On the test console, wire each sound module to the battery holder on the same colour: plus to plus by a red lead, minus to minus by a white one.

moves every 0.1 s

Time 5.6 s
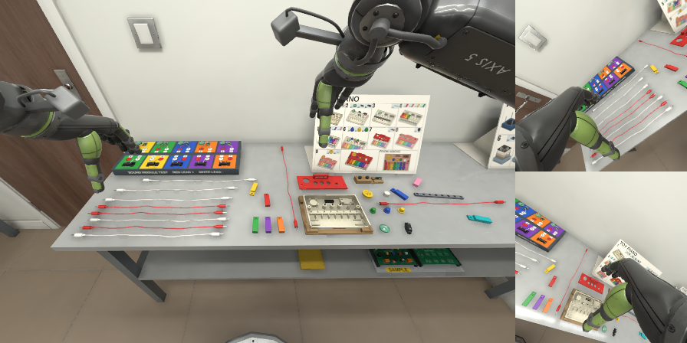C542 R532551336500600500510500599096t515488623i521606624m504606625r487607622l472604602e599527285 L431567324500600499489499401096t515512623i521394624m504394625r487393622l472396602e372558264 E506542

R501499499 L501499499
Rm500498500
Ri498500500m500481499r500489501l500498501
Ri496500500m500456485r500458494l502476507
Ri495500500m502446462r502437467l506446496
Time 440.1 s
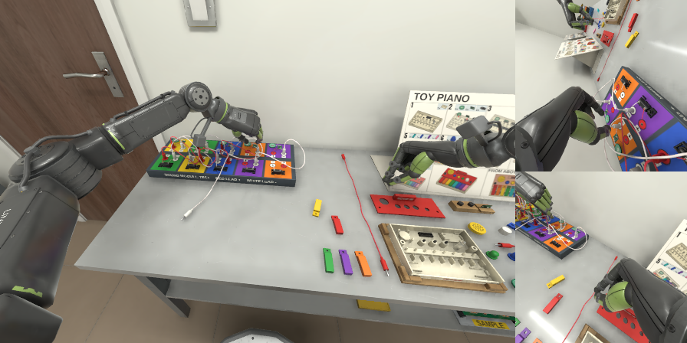C542 R579584331462593496490500599000t513539623i519549625m506543568r490541561l479540555e633555241 L497590379514587548401509514011t515471624i515435626m507456574r490460566l478460559e415559309 E506542

R478496501500504500500i500502500 L491492478486476490500
R478496502500503500500i500502500 L492492478485475490500
R479496502500503499500i500502500 L492493478485475490500
R479496501500504499500i500502500 L491492479485476490500
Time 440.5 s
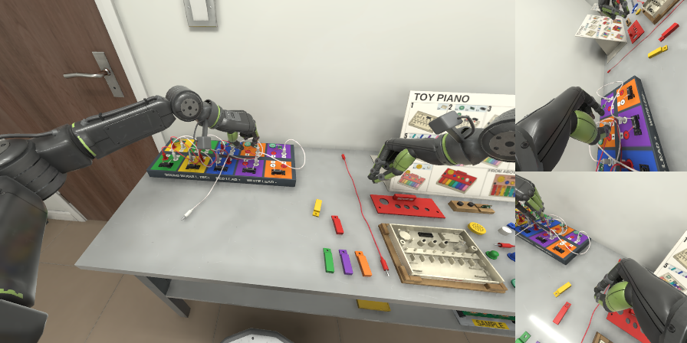C542 R570582332463593498495500600000t513539623i519549625m506543568r490541561l479540555e632554246 L494588369512593534406521475011t515471624i515435626m507456574r490460566l478460559e405554304 E506542

R479496501500504500500i500502500 L491492478485476491500
R478496501501504500500i500502500 L491493478485476491500
R479496502501504500500i500502500e496494512 L491493478485476490500
R479497501500503500500i500502500 L491493478485475490500
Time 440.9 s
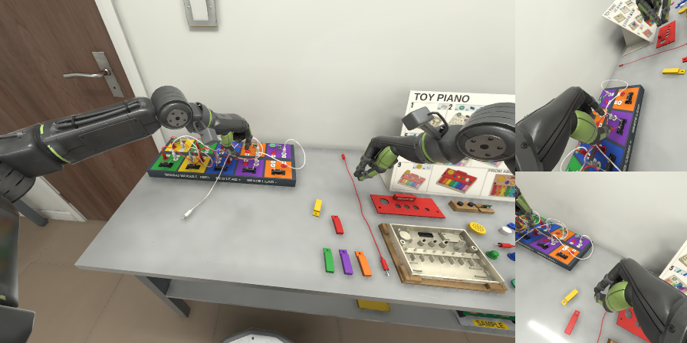C542 R561581333463593501501500600000t513539623i519549625m506543568r490541561l479540555e630553252 L490585360516597518424524439011t515471624i515435626m507456574r490460566l478460559e398551299 E506542

R479497501500503500500i500502500 L491492478485475491500
R479497501500504500500i500502500 L491493479485476491500
R479496502500504500500i500502500 L491493479485476491500
R478496502500503500500i500502500 L491493478486476491500
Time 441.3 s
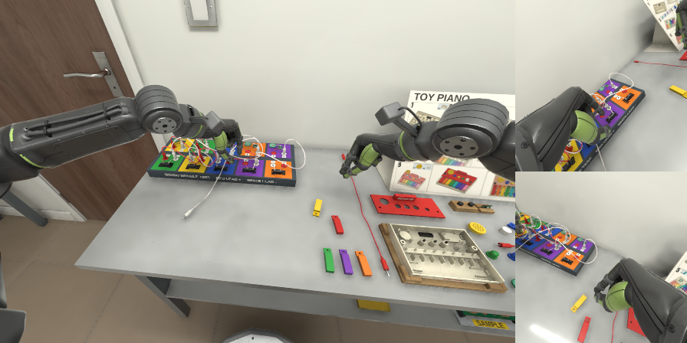C542 R552580334463593502506500600000t513539623i519549625m506543568r490541561l479540555e627551259 L487582351525597505454516412011t515471624i515435626m507456574r490460566l478460559e393549295 E506542

R479496501500503500500i500502500 L490493478486476491500e491494491
R479496501501504500500i500502500 L490493478485476491500e493492492
R481496501501504500500i500502500 L491493479486477491500
R488498500i500502500 L495496486491486495500
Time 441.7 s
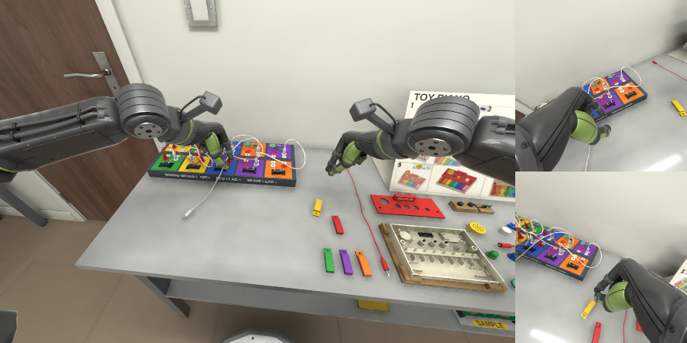C542 R544579335463593504511500599000t513539623i519549625m506543568r490541561l479540555e624550266 L483579342537593497487502401011t515471624i515435626m507456574r490460566l478460559e390547292 E506542

R496499500i500502500
Ri500502500 L501499499499499500500
R500499499i500502500
Ri500502500
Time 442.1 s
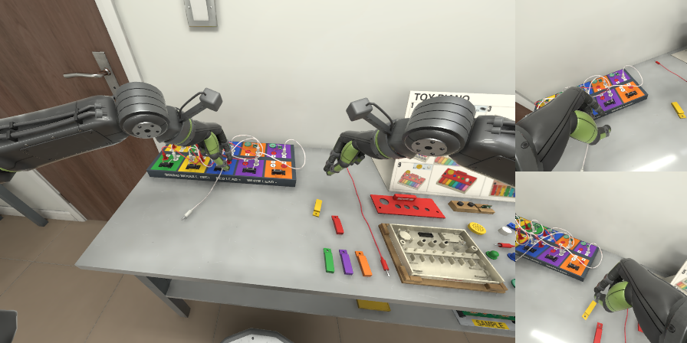C542 R543579335463593504511500599000t513539623i519549625m506543568r490541561l479540555e623549267 L483579342537593496490500401011t515471624i515435626m507456574r490460566l478460559e390547292 E506542

Ri500502500
Ri500502500
Ri500502500
R501499498i500502500 L501499499
Ri500502500
Ri500502500
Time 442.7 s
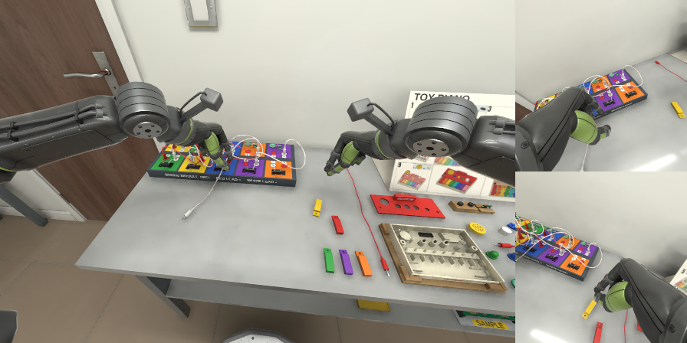C542 R544579335463593504511500599000t513539623i519549625m506543568r490541561l479540555e623549267 L483579342537593496490500401011t515471624i515435626m507456574r490460566l478460559e390547292 E506542

Ri500502500
Ri500502500
Ri500502500 B497503500
Ri500502500 B489512501
Ri500502500 B478524501
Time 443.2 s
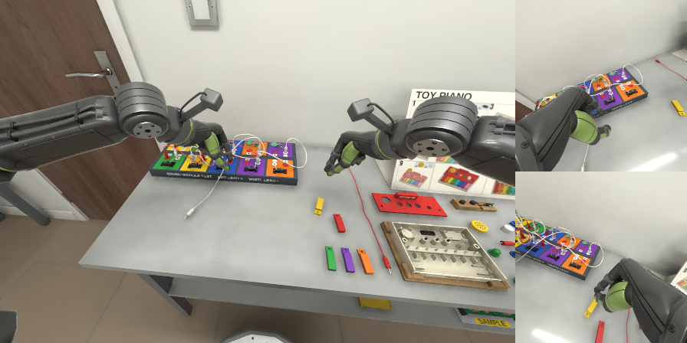C542 R543580334462592504511500599000t513539623i519549625m506543568r490541561l479540555e623549266 L483579341537593496489499401011t515471624i515435626m507456574r490460566l478460559e390546291 E506542

R495497496500500499500i500502500 L495498496 B470534502
Ri500502500 B466538502
Ri500502500 B468536502
Ri500502500 B475528501
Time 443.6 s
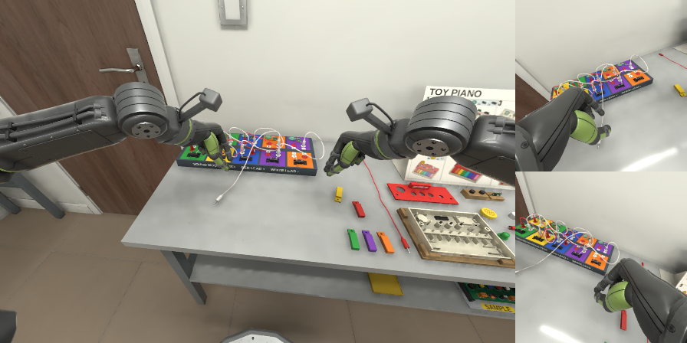C542 R544579335463593504511500599000t513539623i519549625m506543568r490541561l479540555e626549269 L484579342538593496489500401011t515471624i515435626m507456574r490460566l478460559e393547294 E506542

R505502503i500502500 B486516501
Ri500502500
Ri500502500
Ri500502500
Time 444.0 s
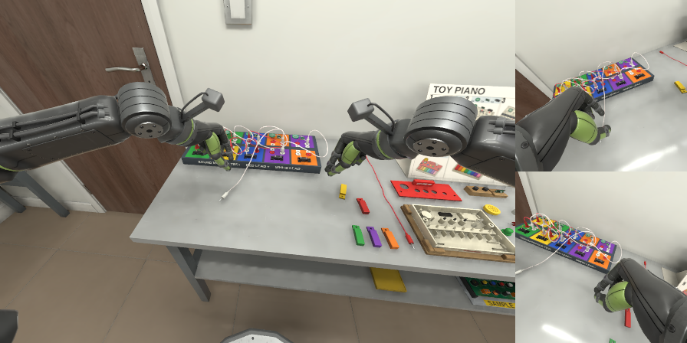C542 R544580335463593504511500599000t513539623i519549625m506543568r490541561l479540555e623550266 L484579341537593496489500401011t515471624i515435626m507456574r490460566l478460559e390546292 E506542

Ri500502500
Ri500502500
Ri500502500
Ri500502500
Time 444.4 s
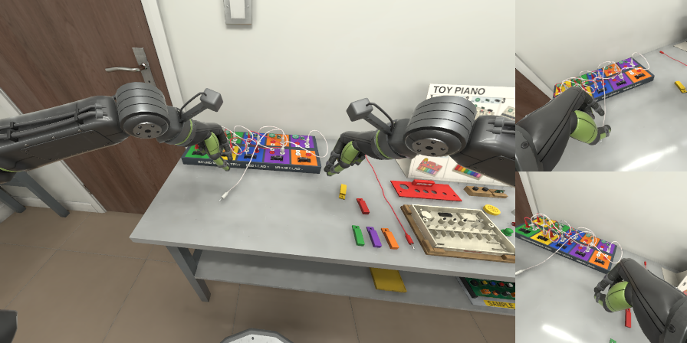C542 R544579335463593504511500599000t513539623i519549625m506543568r490541561l479540555e623549267 L483579341537593496489500401011t515471624i515435626m507456574r490460566l478460559e390547292 E506542

Ri500502500
Ri500502500
Ri500502500
R487503502499494502500t501502499i501503500m500500501l500500501 L498504498500495500500t500495500i501506500
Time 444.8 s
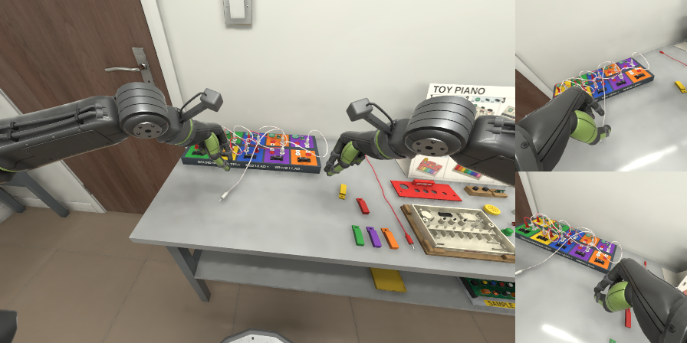C542 R543579335463593504510500599000t513539623i519549625m506543568r490541561l479540555e623549267 L483579342537593496490500400010t515471624i515435626m507456574r490460566l478460559e390547292 E506542

R464510507497482504500t500495500i500509502m500500503r500500502l500500502 L495514497500486500500
R446516511496473506500t500488500i499517502m500500505 L493522497500479499500t500495500i501506500
R440518512496471507500t500487500i497519501m500500505l500500502 L492523497501476499500t500495500i500506500
R440518512495471508500t501492500i497512499r500500502l500500502 L492524496501476500500t500495500i500506500
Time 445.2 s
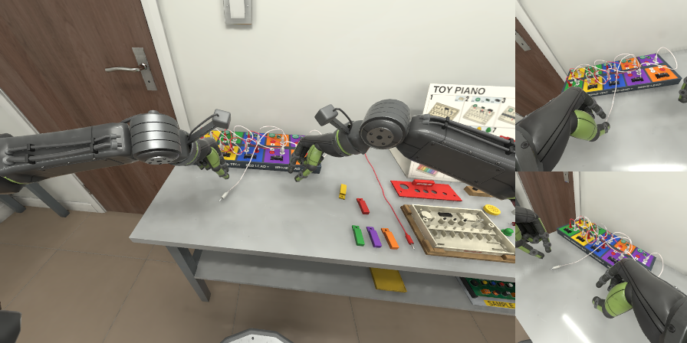C542 R521586339457589482472506596012t513527623i517565627m506543573r490541563l478540557e614554279 L481588341538592508521501402000t515464625i516443626m507456574r490460566l478460559e391549293 E506542

R440517512495471508500i498504499e457520538 L493523495500477500500t500495500i501507500
R440517512496471508500t501501501r500500502l500500501e449522537 L493523495500477499500t500495500i501505499
R439517512496471508500r500500502l501500501e441524534 L493522496500477499500t500495500
R442518511496472508500i499499500 L493522496500478500500t500496499i500504499
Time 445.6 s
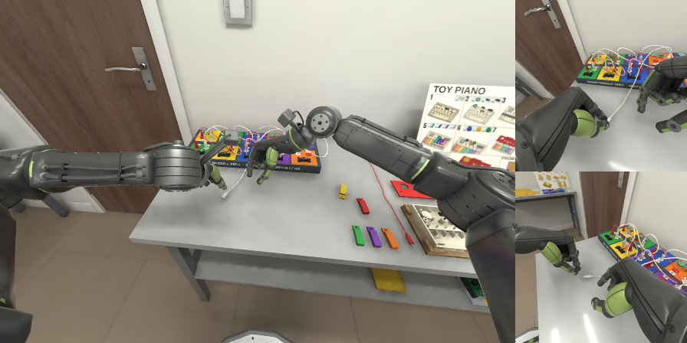C542 R495593343461582458434507575013t514527624i516567626m506543574r490541565l479540559e592563295 L477598339534592521552500415000t515461625i517450625m507456574r490460566l478460559e396553298 E506542

R448517509497475507500t500501500 L494520497500479500500t500496499i499500500m500500499r500500499
R455519507497479506500t500501500l500499501 L495519496500480500500t500496499i500501500e518509514
R469528504498485504500 L495520496500479500500t500493498i501505498m500500498r500500498l501500499
R484535502499492502500t500501500 L495520496501480500500m500500497r500500497l501500498
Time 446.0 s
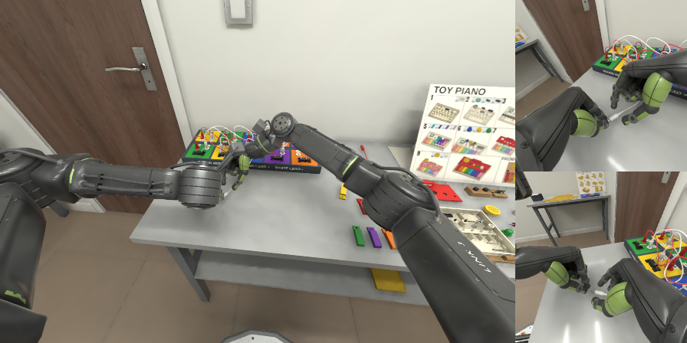C542 R479604346468577444416504553012t514528624i515567626m506543574r490541566l479539560e565571302 L475608338527591530575500434000t515460625i517450625m507456572r490460564l479460558e404558303 E506542

R495525501500497501500 L498513497501487500500t500495499i500503499
Lt501497499i500499500m499500500r500499500
R501499499 Lt500497499m500500502r500500502l500500501
Rt500501500 Li500499500l500500502
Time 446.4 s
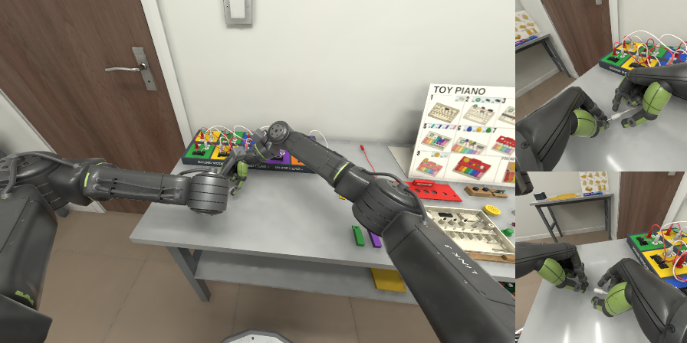C542 R478608346469577444415504552011t515528624i515567626m506543574r490541566l479539560e561575302 L474610338525591533580500440000t515461625i517450625m506456572r490460564l479460558e407560305 E506542

Lt500497499m500500502r500500502
hold
L501499500m500500501r500500501
R502499499
Li500498500
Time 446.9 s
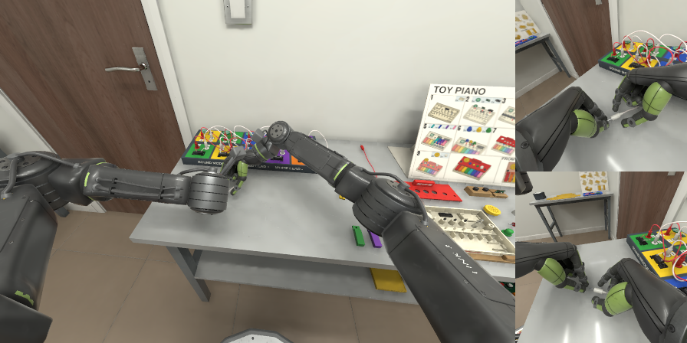C542 R478609346469577444415504552010t515529624i515567626m506543574r490541566l479539560e561575302 L474610338525591533580500440000t515462625i517450625m506456574r490460566l479460559e407560305 E506542

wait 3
Lt500497499
R499500500 L501500501
R495504501 L501505505500499500500
R492508502 L501510507i500499500
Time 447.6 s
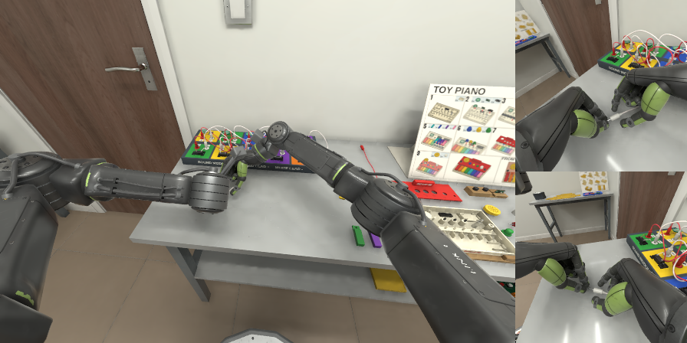C542 R477609347469577444415504552010t515529624i515567626m506543574r490541566l479539560e559575302 L474611340525591533580500440000t515462625i517450625m506456574r490460566l479460559e407561305 E506542

R494509501 L501510506
R498508500e495498501 L501508502
R501507500e498497501 L501507499
R501505500e498498501 L501506499
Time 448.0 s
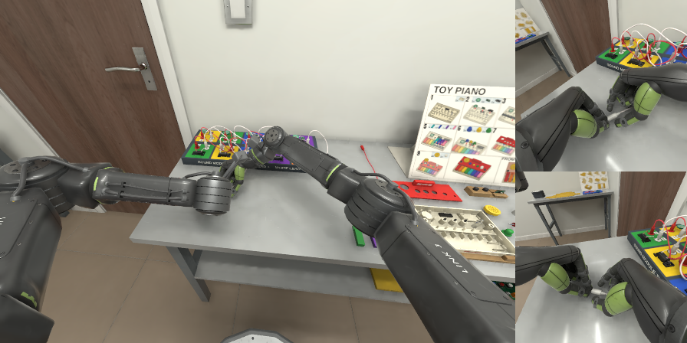C542 R476614347469577444415504552010t515529624i515567626m506543574r490541566l479539560e557575302 L474615341524591533581500441000t515462625i517451625m506456574r490460566l479460559e408563305 E506542

hold
hold
Ri499499499
R501502498i499499499
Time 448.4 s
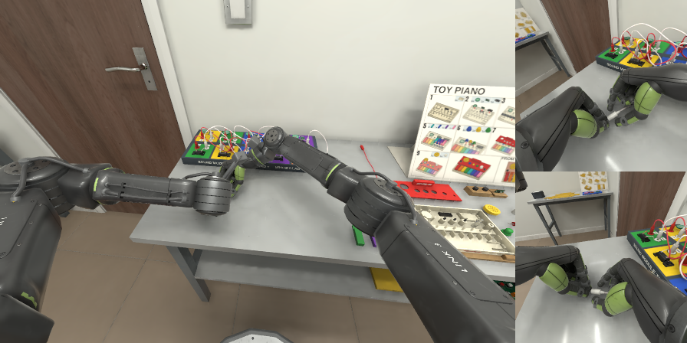C542 R476614348468577444415503553010t515529624i516565626m506543574r490541566l479539560e556574303 L474615341525591533580500441000t515462625i517450625m506456574r490460566l479460559e408563305 E506542

Ri499498499
hold
Li500498500
Ri500498500
R502501499t500504500i500496500 Lt500497499
R502500499
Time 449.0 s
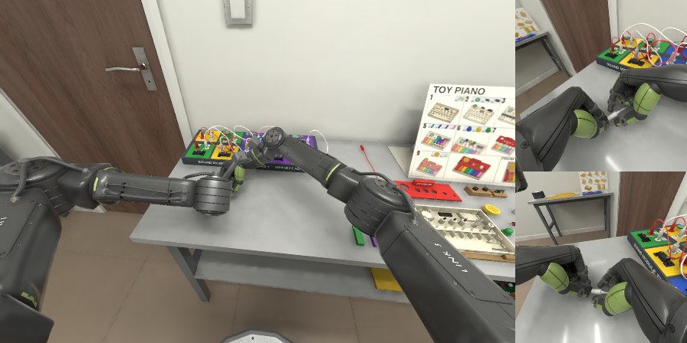C542 R476614348468577444415503552007t515531624i515562625m506543574r490541566l479539560e557574303 L474615341525591533580500441000t515462625i518450625m506456574r490460566l479460559e408563305 E506542

Rt500504500i500496500
Rt500504500i500496500
Rt500504500i500496500 Lr500500499
Rt500504500i500496500
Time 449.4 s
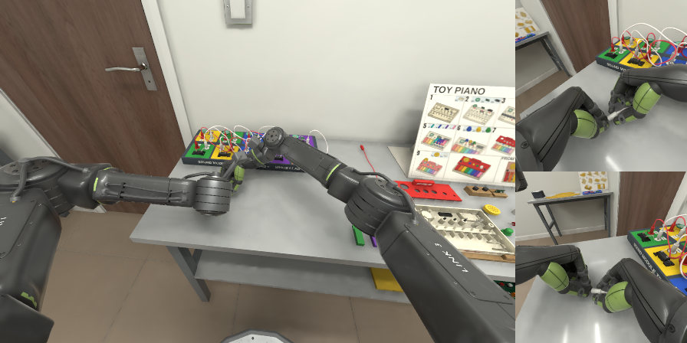C542 R476614348468577444415503552001t515535624i516559626m506543574r490541566l479539560e557574303 L474615341525591533580500441000t515462625i518450625m506456574r490460565l479460559e408563305 E506542

Rt500501500i500499500 Lm500500499
Rt501506498i501493498m500500499r500500499l500500499
R500500498t501512496i502488496m500500497r500500497l501500497 Lt500497499
Rt501514495i502486495
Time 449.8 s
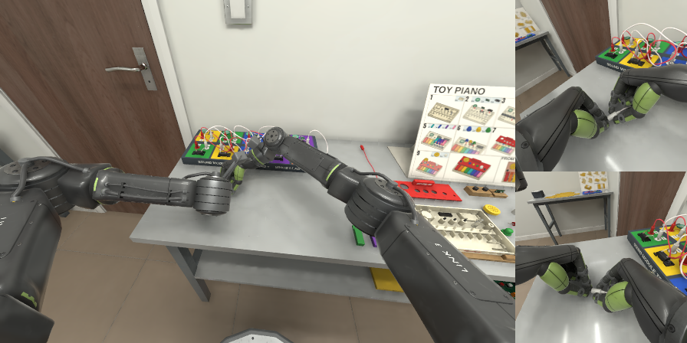C542 R476614347469577444415504553000t515537624i516558625m506544572r491541564l479539558e557574303 L474615341525591533580500441000t515462625i518450625m506456573r490460565l479460559e408563305 E506542

Rm500500497r499500497l501501497
Rm500500497r499500497l501500497 Lt500496499
R501499499t502514496i503485495m500500497r500500497l500500498 L500500498t500495498i500500499l500500499
R501498499t502515495i503484494m500500497r500500497l500500498 L496488493500501501500t500492497i501502498m500500499r500500499e495490498
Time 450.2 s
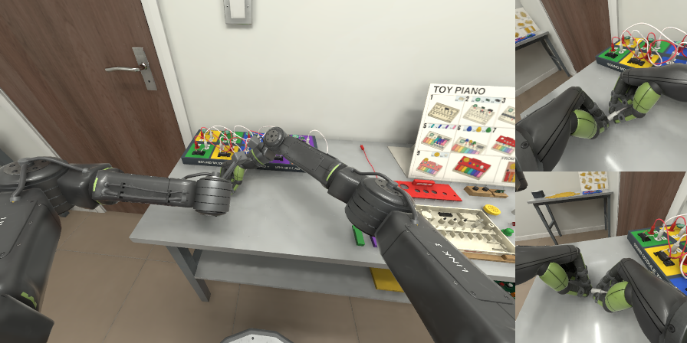C542 R476614347469577444415504552000t515537624i516557626m507544569r490540560l479539555e557574302 L474615341525591533580500440000t515462624i518451625m506456573r490460565l479460558e408563305 E506542

R501493499m500500497r500501497l500500498 L491475489500504501500t500490496i501505497m500500497r500500497l500500498
R500479498t501511496i501488496m500500497l500501498 L485469491500513500500t500494498i500501499m500500497l501500497
R501465499501499500500t501507498i501492498m500500497r500501498l500501498e504480503 L480472497499522500500t500496499i500498500m500500497r500500497
R506459503504498499500m500501498e506474503 L477476502500527501500i500498500r500499498l500499498
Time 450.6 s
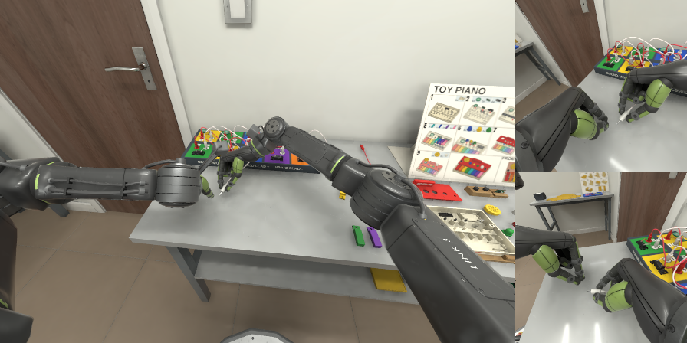C542 R476604347470577444414503552000t515536624i516558626m507544565r490541557l478540552e558570303 L467604338531592526565500424000t514462624i518451625m506456569r490460561l479460556e396556297 E506542

R515461509509497498500r500501499l500501499 L478478506500529501500l500499500
R530470518517493497500 L479480507500529500500t500496499i500498500m500500501r500499500l500500501
R543480526524490495500 L480480507500529500500i500498500r500500501
R549486529528489494500 L480480507500530500500t500497498i500498500
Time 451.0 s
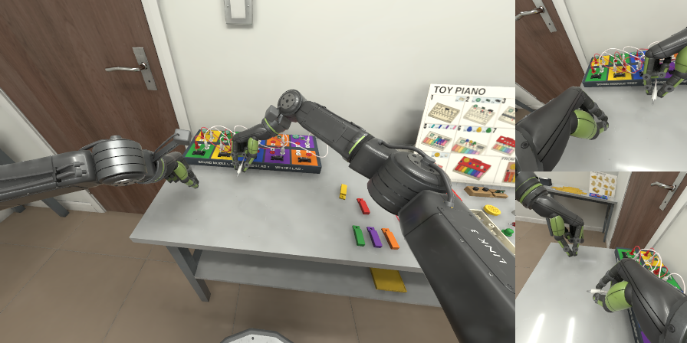C542 R490594357480592466409496542000t515536624i517557626m507545564r490542557l478541552e564561304 L458596341537592510527500404000t514462624i518451625m506456570r490459562l479460556e379554278 E506542

R549488529529488493500 L479479508501530500500i500498500r500500501
R549489529529488493500e524487497 L478479508501530500500t500496499i500499500
R549490529528489493500e525489495 L479479508501529501500t500495499e495499487
R550491529528489493500e526494494 L480479508501529501500t501495499i500499500m500500499r499500499l500500499e498496494
